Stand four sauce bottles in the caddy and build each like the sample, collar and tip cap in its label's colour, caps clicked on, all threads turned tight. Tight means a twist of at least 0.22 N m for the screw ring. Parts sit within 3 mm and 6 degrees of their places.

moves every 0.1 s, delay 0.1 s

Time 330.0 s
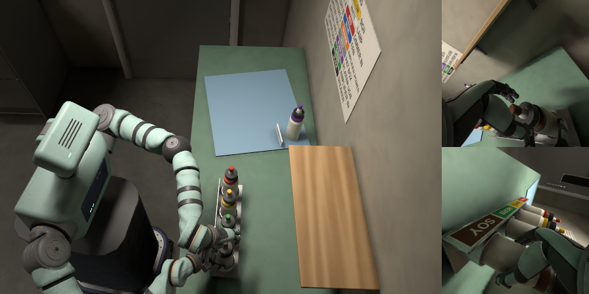C557 R505806337584553492510500600058t513504605i518575606m504573605e416783265 L506781337500600500415500448055t512495605i520427605m505427605e466736397

Rt500504500i500496500m500495500 L498512502500490500500
R499498501t500504500i500496500m499500500 L499506501
Rt500499500i500501500m500499500 L499501501500499499500
Rt500513499i500493499m500495499
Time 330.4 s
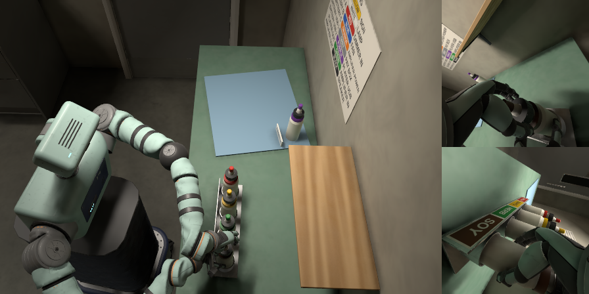C557 R505806337584553492510500600054t513505605i518573606m503572605e416783265 L506785337500600500420500440055t512495605i520427605m505427605e465738395

Rt501526496i500484498m501490498
Rt502536492i499477497m500487498
hold
Rt502537491i499476496m500485497
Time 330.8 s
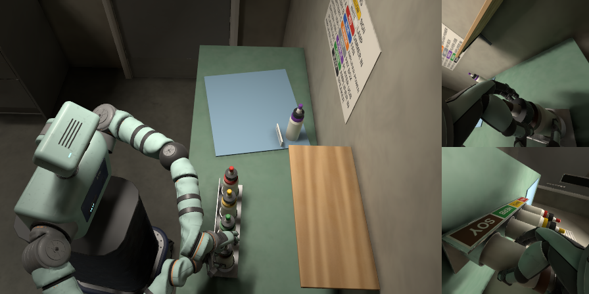C557 R505806337584553492510500600050t513508605i517571605m503570605e416783265 L506784337500600500420500440055t512495605i520427605m505427605e465738395

hold
L498498502
hold
L498498502
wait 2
L499498501t500498500i500503500m500503500
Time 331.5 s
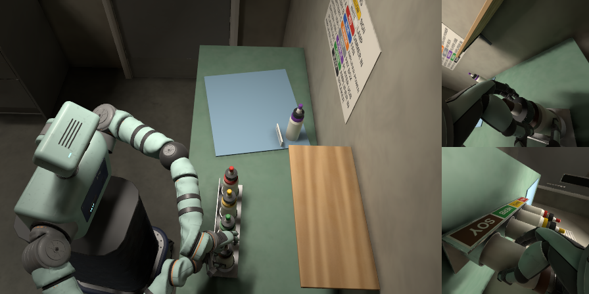C557 R505806337584553492510500600050t513507605i517570606m503570605e416783265 L505784337500600500420500440055t512495605i520427605m505427605e465738395

L500498500t500496500i500506500m500505500
Lm500505500
Lt500496500i500505500m500505500
Lt500497500i500505500m500505500
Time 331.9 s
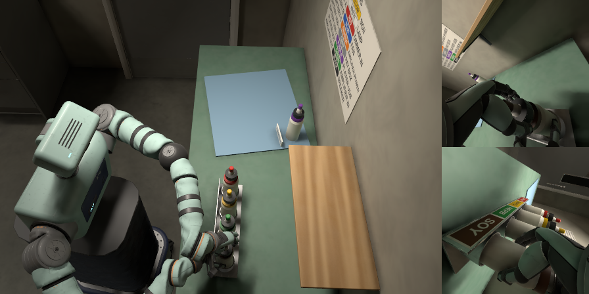C557 R505806337584553492510500600050t513507605i517570606m503570605e416783265 L506784336500600500420500440046t513491605i520433605m505432605e465738394

Lt500496500i500505500m500505500
Lt500496500i500505500m500505500
L498499501499503500500t500500499i499500500m500505500
L498499501500522501500t500496499i499502499m500502499
